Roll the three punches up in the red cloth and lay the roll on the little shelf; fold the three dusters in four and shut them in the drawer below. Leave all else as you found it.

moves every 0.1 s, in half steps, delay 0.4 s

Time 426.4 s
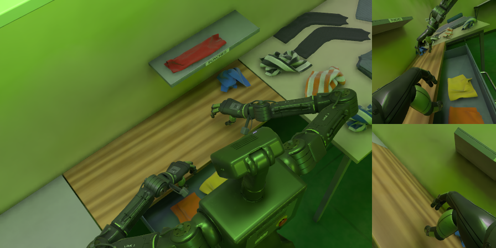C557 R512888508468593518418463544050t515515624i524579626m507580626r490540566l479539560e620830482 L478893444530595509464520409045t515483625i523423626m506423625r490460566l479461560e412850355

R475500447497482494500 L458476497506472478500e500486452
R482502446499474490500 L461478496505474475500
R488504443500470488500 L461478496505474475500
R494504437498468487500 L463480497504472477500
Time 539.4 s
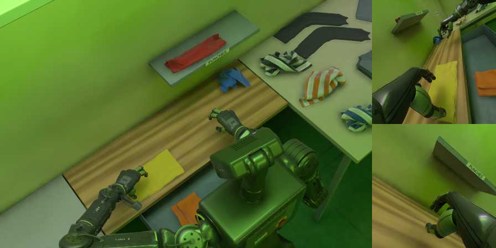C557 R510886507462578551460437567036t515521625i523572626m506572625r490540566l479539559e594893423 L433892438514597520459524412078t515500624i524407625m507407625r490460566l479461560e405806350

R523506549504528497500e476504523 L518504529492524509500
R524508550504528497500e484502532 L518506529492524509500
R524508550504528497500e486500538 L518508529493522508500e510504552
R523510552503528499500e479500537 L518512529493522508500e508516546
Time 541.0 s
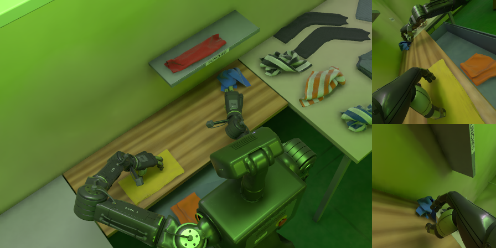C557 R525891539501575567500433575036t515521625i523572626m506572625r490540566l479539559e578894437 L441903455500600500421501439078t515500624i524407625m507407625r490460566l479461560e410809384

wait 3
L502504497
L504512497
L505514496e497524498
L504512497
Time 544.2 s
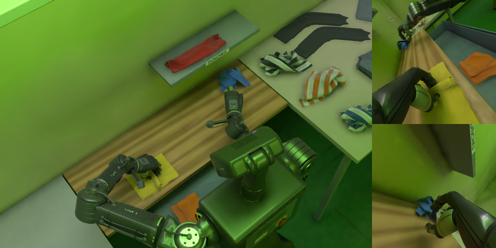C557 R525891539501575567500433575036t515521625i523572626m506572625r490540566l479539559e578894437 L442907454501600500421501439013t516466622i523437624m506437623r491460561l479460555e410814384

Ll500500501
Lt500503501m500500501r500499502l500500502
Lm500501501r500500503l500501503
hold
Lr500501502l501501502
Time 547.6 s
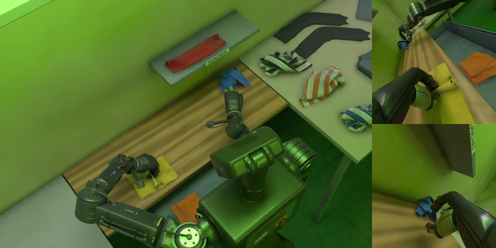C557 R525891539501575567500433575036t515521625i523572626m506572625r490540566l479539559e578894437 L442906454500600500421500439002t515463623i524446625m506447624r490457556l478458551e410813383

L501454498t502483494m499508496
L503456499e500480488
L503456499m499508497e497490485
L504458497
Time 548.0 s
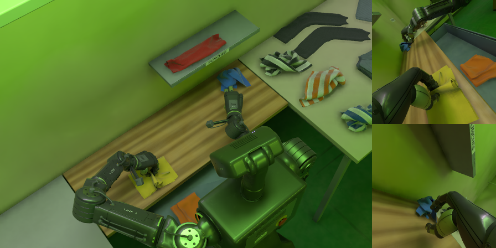C557 R525891539501575567500433575036t515521625i523572626m506572625r490540566l479539559e578894437 L442898454500600500421501439002t516463623i524446625m507447624r490457556l478458551e410806381

L507456499i497509496
L512458500t502482494i497510496
L516458500
L518460501
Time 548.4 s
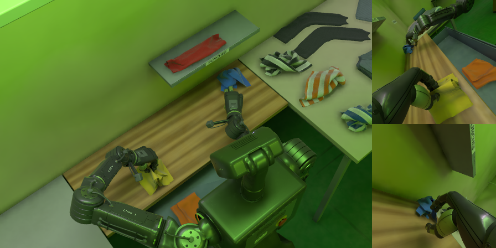C557 R525891539501575567500433575036t515521625i523572626m506572625r490540566l479539559e578894437 L442889454500600500421501439002t516463623i524446625m506447624r490457556l478458551e409802378

L521464500m500509495
L521466500t502482493
L518472501
L514480499m498509496
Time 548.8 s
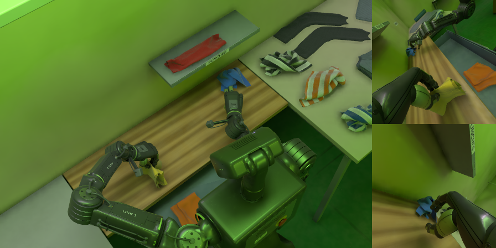C557 R525891539501575567500433575036t515521625i523572626m506572625r490540566l479539559e578894437 L445881454500600500421501439002t515463624i524446625m506447625r490457556l478458551e410797377

L507488499
L503494499
Lt502481493
hold
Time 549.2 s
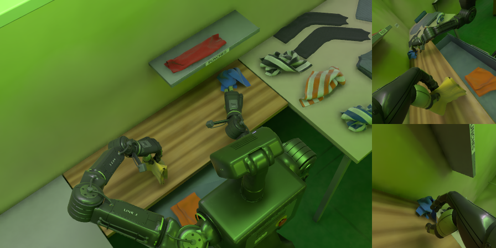C557 R525891539501575567500433575036t515521625i523572626m506572625r490540566l479539559e578894437 L448874455500600500421500439002t516463624i524446625m508447625r490457556l478458551e412793377

Li498511496
hold
hold
hold
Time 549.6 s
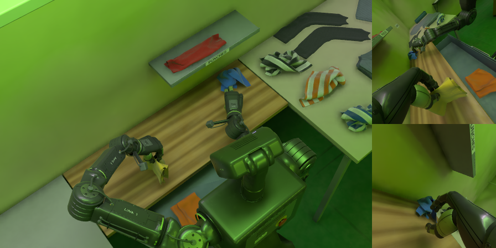C557 R525891539501575567500433575036t515521625i523572626m506572625r490540566l479539559e578894437 L449874455500600500421501439002t515463624i524446625m506447625r490457556l478458551e412792377

hold
hold
hold
hold
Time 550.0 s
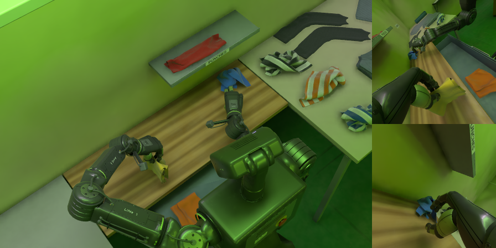C557 R525891539501575567500433575036t515521625i523572626m506572625r490540566l479539559e578894437 L449874455500600500421501439001t516463624i525447625m506447625r490457556l478458551e412792377

hold
hold
hold
R511496504500494500500 L516498500
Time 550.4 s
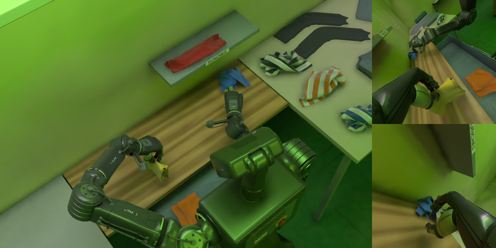C557 R525891539501575567500433575036t515521625i523572626m506572625r490540566l479539559e578894437 L449874455500600500421501439001t516463624i525447625m506447625r490457556l478458551e412792377

R522494510500486500500 L533498503
R531492515499478502500 L549498502m499509495
R536492518499474502500 L557498505
R536490518502472501500 L561498507
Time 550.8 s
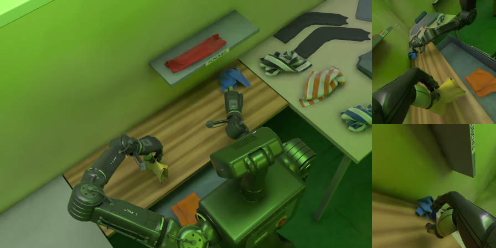C557 R525891539500575567499433575036t515521625i523572626m506572625r490540566l479539559e580894437 L450874455501600500421501439001t516463624i525447625m506447625r490457556l478458551e412792378

R536490518502472501500 L559498506
R534490517500472500500 L557498505
R532492516500472500500 L558498503
R532492516499472502500 L558498503
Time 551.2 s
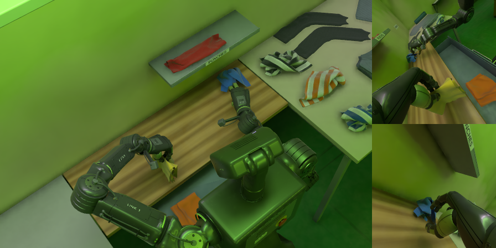C557 R532890543488575565485433573036t515521625i523572626m506572625r490540566l479539559e596889442 L461874456500600500421500439001t515463624i525447625m505447625r490457556l478458551e416788384

R531492515499472502500 L558498503
R529492514500474500500 L558498503501500498500
R528492511500474500500 L559500501
R528492511500472500500 L560502499
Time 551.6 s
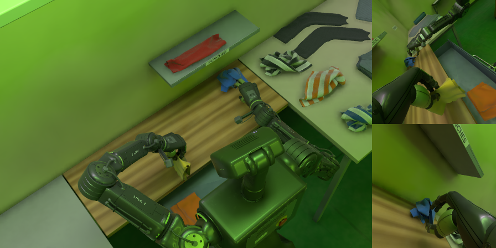C557 R538888547474575561471433569036t515521625i523572626m506572625r490540566l479539559e614878448 L474874458500600500421500439001t515463624i525447625m505447625r490457556l478458551e422783391

R527492513500472500500 L560504499501500498500
R524492511500476500500 L560504499
R518494508500478500500 L557504500503500499500
R513496505500482500500 L557504500504500497500
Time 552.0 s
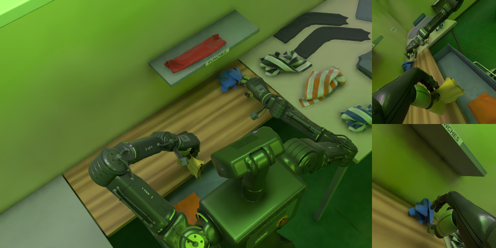C557 R544887550462575555457433561036t515521625i523572626m506572625r490540566l479539559e626862455 L487874459501600500421501439001t515463624i525447626m505447625r490457556l478458551e430779399

R510496503500488500500 L556506502
R504496500500494500500 L554506505
L553508507501500498500
L551512511
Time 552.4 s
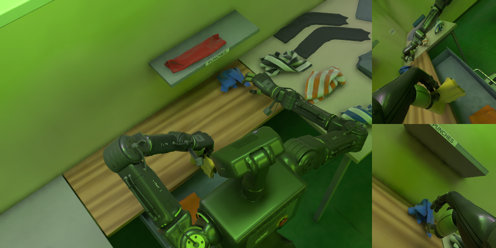C557 R548886552454575548448433553036t515521625i523572626m506572625r490540566l479539559e631850461 L500875460502600502421502439001t515463624i525446626m505447625r490457556l478458551e441775407

L550514512501500498500
L549520514502500497500
L550528517
L547534518504500497500
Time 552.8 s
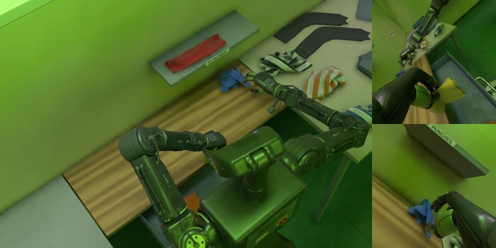C557 R548886553453575547446433552036t515521625i523572626m506572625r490540566l479539559e631848462 L511878462503600502421503439001t515463624i525446626m505447625r490457556l478458551e451775414

L544538516
L536540513e531544531
L531542510503500499500e519548527
L521544507504500497500e512548523
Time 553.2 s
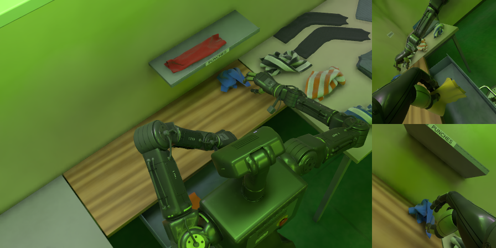C557 R548886553453575547446433552036t515521625i523572626m506572625r490540566l479539559e631848462 L522884466504600503421505439001t515463624i525446626m505447625r490457556l478458551e461780421

L515546506504500497500e507550520
L511548504502500497500
L510552503502500497500
L506550501504500497500
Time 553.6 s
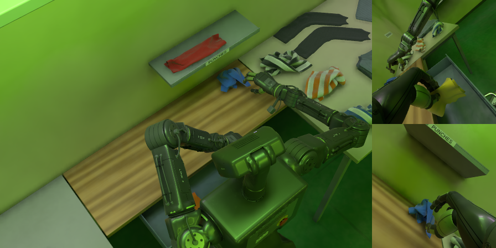C557 R548886553453575547447433552036t515521625i523572626m506572625r490540566l479539559e631848462 L529893469505600504421507439001t515463624i525446626m505447625r490457556l478458551e466789427

L505546498e492556509
L502536497501500498500
L501526498501500498500
L498514499
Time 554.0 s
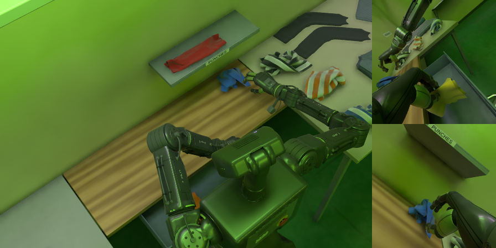C557 R548886553453575547447433552036t515521625i523572626m506572625r490540566l479539559e631848462 L531905470508600505421509439001t515463624i525446626m505447625r490457556l478458551e465802430

hold
hold
hold
hold
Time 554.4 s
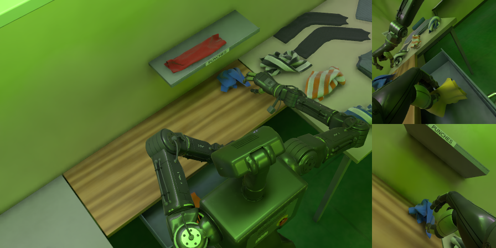C557 R548886553453575547446433552036t515521625i523572626m506572625r490540566l479539559e631848462 L532911470508599506421510439001t515463624i525446626m505447625r490457556l478458551e463809431

R500496496
R499494493 L499496497
hold
L499496497
hold
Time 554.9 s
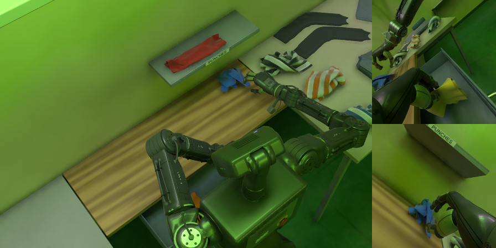C557 R548886552453575547447433552036t515521625i523572626m506572625r490540566l479539559e631848462 L531911470508599506421510439001t515463624i525446626m505447625r490457556l478458551e463809431

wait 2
L496506495501500498500
L492516491
L486522488504500497500e472538493
Re500502500 L484524484505500496500e458550488
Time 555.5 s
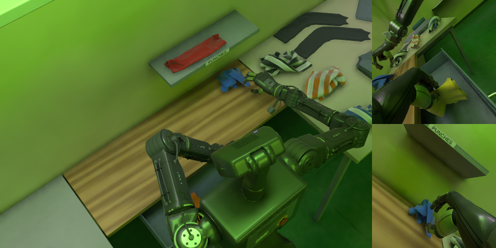C557 R548886552453575547446433552036t515521625i523572626m506572625r490540566l479539559e631848462 L531911470508599506421510439001t515463624i525446626m505447625r490457556l478458551e463809431

L480524482503500495500e451552481
L477520480506500494500e453548478
L475522479506500494500e453550474
L473518478503500495500e454546472
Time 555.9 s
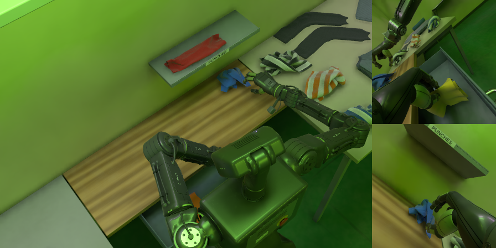C557 R548886552453575547446434552036t515521625i523572626m506572625r490540566l479539559e632848462 L529915469510599508421513440001t515463624i525446626m505447625r490457556l478458551e456817429

L473518478503500495500e454548467
L474518476503500495500
L473516478505500496500
L473520478505500496500
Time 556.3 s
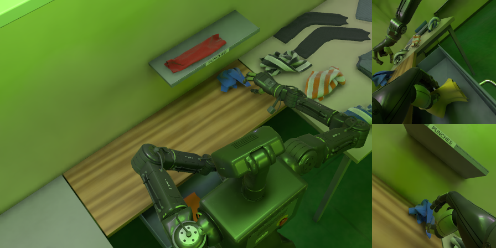C557 R548886552453575547446433552036t515521625i523572626m506572625r490540566l479539559e631848462 L525920465514598511422518440001t515463624i525446626m505447625r490457556l478458551e446827423

L475520479503500495500
L475520479503500495500
L475518479505500496500
L476518477505500496500
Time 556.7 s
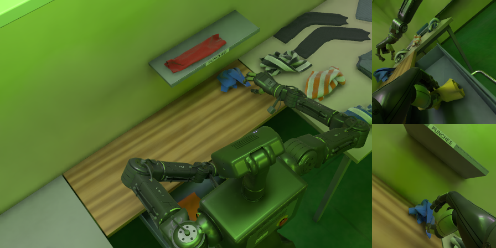C557 R548886552453575547446433552036t515521625i523572626m506572625r490540566l479539559e631848462 L519924461517598513423522440001t515463624i525446626m505447625r490457556l478458551e437836415

L475518479503500495500
L473518478502500497500
L473518478502500497500
L475518479502500497500
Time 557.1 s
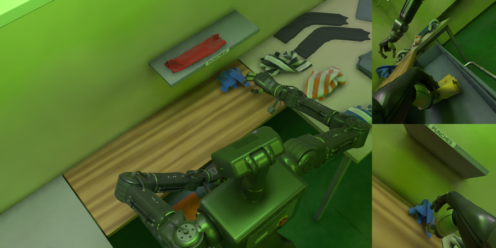C557 R548886552453575547446433552036t515521625i523572626m506572625r490540566l479539559e631848462 L514928457520597516423526441001t515463624i525446626m505447625r490457556l478458551e430844407

L477516480
L479512484503500499500
L485508487
L488506489501500498500
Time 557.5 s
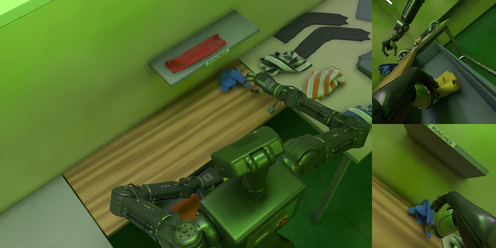C557 R548886552453575547446433552036t515521625i523572626m506572625r490540566l479539559e631848462 L508933452523596517424529442001t515463624i525446626m505447625r490457556l478458551e426850398

hold
hold
hold
hold
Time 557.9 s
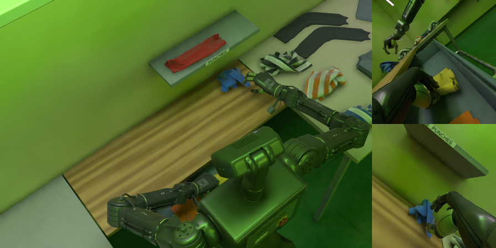C557 R548886552453575547446433552036t515521625i523572626m506572625r490540566l479539559e631848462 L504935450524595519424530442001t515463624i525446626m505447625r490457556l478458551e424853392

L496498495
L492496491t501489496i498504498m501503498r500501502l500500501
L490494490t500503500i499492500m501491500r500501504l501502505
L492494491t500513500i500486500m501484500r500503507
L489494491t499516501i499485500m501482501r500502507l501502506
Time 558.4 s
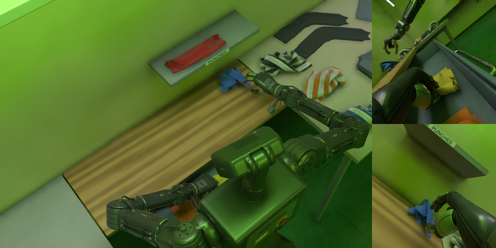C557 R548886552453575547447433552036t515521625i523572626m506572625r490540566l479539559e631848462 L504936449524595518424531442001t515463624i525446626m505447625r490457556l478458551e424853391

L489494491i500489500m500489501
L490492490t500505500m500496500
L491490488r500500502l500500501
L490484490l500500501
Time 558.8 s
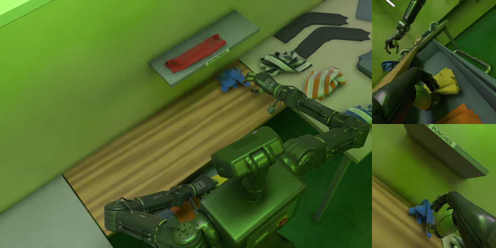C557 R548886552453575547446433552036t515521625i523572626m506572625r490540566l479539559e631848462 L502935447524595519425531442025t515473624i524433626m506432625r490460563l479461557e422852389

L491476492
L491464492
L491454492
L491442492
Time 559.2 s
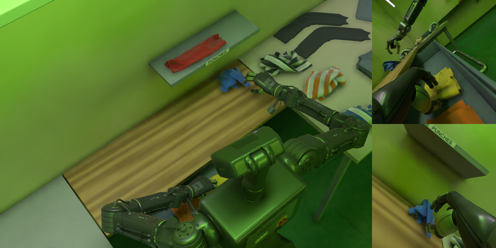C557 R548886552453575547446433552036t515521625i523572626m506572625r490540566l479539559e631848462 L500933446524595519425531442034t515478624i524428626m506428625r490460566l479461559e420850388

L492434491
L492434491
L492444491
L495464493
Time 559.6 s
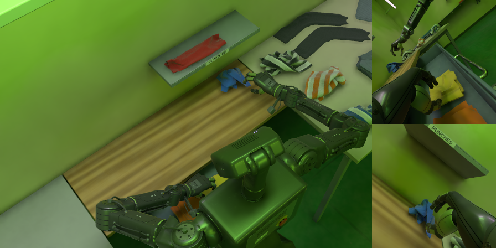C557 R548886552453575547446433552036t515521625i523572626m506572625r490540566l479539559e631848462 L498924444524595519425531442035t515478624i524428626m506428625r490460566l479461560e416842388

hold
hold
hold
hold
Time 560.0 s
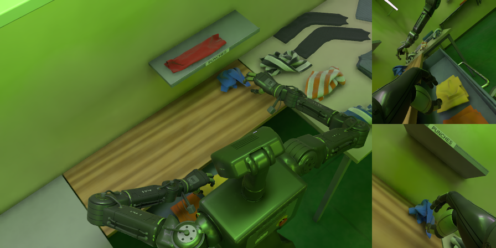C557 R548886552453575547447433552036t515521625i523572626m506572625r490540566l479539559e631848462 L496912443524595519425531442035t515478624i524428626m506428625r490460566l479461560e413831388

hold
hold
L501500498
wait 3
R494496494500504500500 L489470499497496494500t500503500i500498500m500497500
